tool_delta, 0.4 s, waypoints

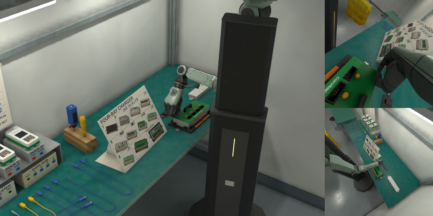R 74 1367 2102, -1 100 0, -57 0 -82, 0, tips 23 42 129, 25 63 131, 8 54 76, -14 52 67. Base. Camera 1428, 0 53 85, 100 0 0

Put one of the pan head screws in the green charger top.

R498499502500500500500t501509495i501493497m500499501r500500500 B500500500
